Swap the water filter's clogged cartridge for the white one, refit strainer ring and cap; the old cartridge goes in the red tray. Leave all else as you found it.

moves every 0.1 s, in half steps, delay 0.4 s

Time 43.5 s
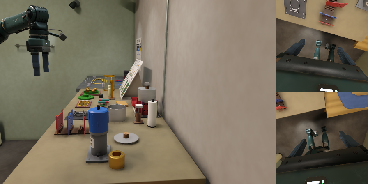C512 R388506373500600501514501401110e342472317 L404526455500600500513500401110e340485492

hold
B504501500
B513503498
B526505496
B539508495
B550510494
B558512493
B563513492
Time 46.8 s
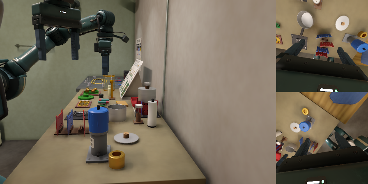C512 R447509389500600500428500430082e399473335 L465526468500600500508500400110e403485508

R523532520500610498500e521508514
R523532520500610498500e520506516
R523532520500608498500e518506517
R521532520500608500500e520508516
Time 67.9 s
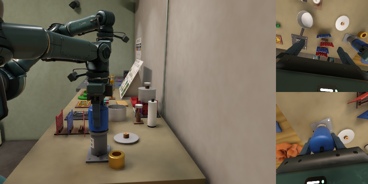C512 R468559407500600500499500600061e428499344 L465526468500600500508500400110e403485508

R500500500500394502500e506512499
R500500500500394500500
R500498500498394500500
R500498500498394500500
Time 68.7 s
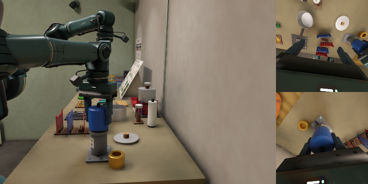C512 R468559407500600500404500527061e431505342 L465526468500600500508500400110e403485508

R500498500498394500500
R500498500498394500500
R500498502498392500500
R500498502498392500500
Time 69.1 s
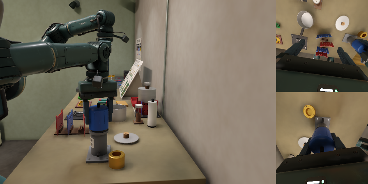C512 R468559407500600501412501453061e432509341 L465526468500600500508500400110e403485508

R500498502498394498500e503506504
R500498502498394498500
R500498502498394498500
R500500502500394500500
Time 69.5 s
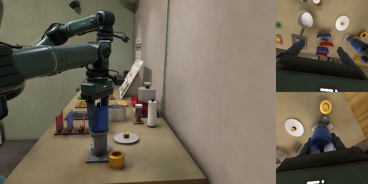C512 R468559407500600501469501405061e433512341 L465526468500600500508500400110e403485508

R500498502500410500500
R500492502500436500500
R500492502500466500500
R502496500500486500500
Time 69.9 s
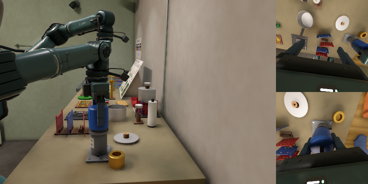C512 R468559407500600500544500410061e434514341 L465526468500600500508500400110e403485508

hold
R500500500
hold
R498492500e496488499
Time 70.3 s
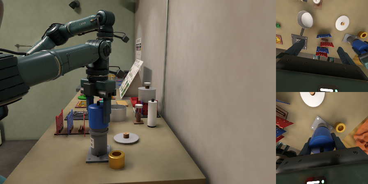C512 R468557408500600500581500441061e434516342 L465526468500600500508500400110e403485508

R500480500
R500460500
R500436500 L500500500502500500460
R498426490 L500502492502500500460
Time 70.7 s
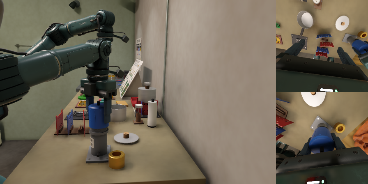C512 R468557407500600500582500442061e434516342 L465526468500600500508500400110e403485508

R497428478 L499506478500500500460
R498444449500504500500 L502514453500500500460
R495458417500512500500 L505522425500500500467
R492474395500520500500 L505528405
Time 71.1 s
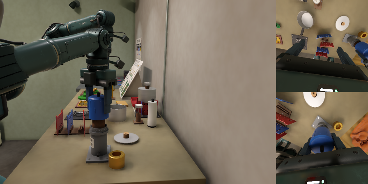C512 R468547407500600500582500442062e433511343 L465527467500600500508500400103e403485508

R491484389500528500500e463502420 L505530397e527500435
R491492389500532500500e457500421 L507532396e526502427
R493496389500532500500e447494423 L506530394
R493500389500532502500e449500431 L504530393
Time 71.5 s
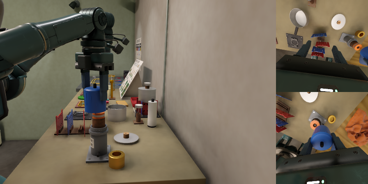C512 R467536395500600500578500438061e430507337 L466530456500600500508500400067e406485503

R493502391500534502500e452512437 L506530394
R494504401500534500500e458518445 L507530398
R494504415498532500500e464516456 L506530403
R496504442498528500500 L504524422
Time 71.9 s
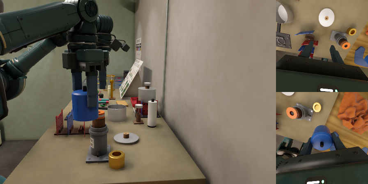C512 R466535371501600500563500422060e421507320 L467536434500600501508501400056e412486488

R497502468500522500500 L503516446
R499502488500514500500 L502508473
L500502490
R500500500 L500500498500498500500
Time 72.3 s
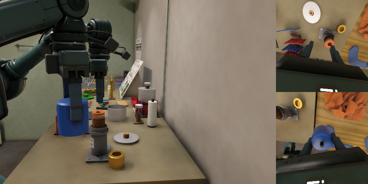C512 R464536351500600500542500409060e411510309 L468543413500600501508501400056e416492469

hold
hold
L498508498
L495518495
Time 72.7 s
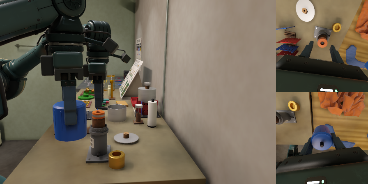C512 R464536349500600500534500406060e410511306 L468544407500600500508500400056e417495462

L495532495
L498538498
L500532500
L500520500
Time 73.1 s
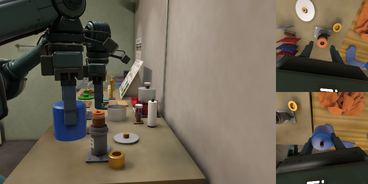C512 R464536349500600500534500406060e410511306 L468545407500600500509500400056e417495462

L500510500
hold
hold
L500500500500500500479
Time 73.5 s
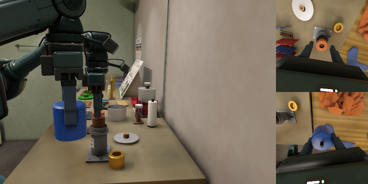C512 R464536349500600500535500406060e410511306 L467552407500600500509500400056e418496464

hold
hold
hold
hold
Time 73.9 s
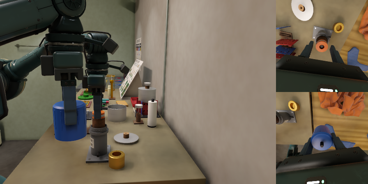C512 R464536349500600500535500406060e410511306 L467553407500600501509501400056e418497464

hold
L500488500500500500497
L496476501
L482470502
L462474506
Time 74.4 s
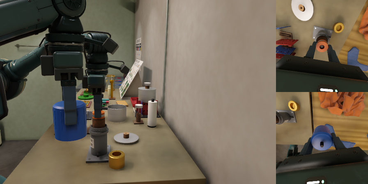C512 R464536349500600500535500406060e410511306 L467553407500600501509501400037e418497464

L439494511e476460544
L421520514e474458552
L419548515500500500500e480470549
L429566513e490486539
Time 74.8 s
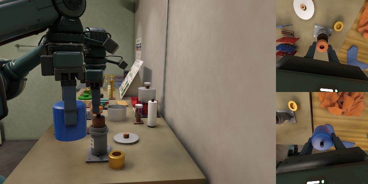C512 R464536349500600500535500406060e410511306 L465548407500600501509501400037e417495464

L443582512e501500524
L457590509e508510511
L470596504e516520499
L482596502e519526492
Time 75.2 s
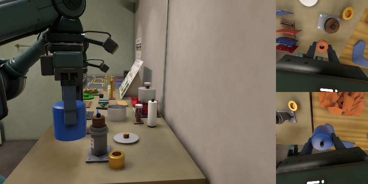C512 R464536349500600500535500406060e410511306 L449554410500600500509500400037e413487474

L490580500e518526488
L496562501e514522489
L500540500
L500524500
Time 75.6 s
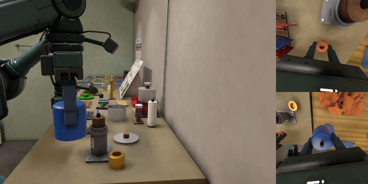C512 R464536349500600500535500406060e410511306 L441573411500600500509500400037e414489476

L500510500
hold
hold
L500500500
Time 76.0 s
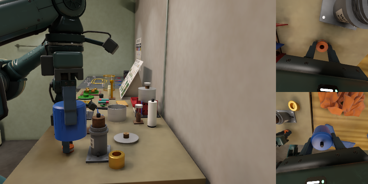C512 R464536349500600500535500406060e410511306 L440585411500600501509501400037e418494474

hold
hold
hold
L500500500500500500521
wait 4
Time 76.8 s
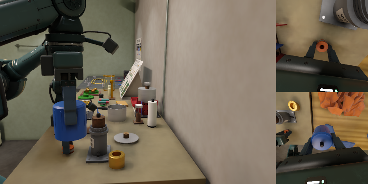C512 R464536349500600500535500406060e410511307 L440585411500600501509501400037e418494474

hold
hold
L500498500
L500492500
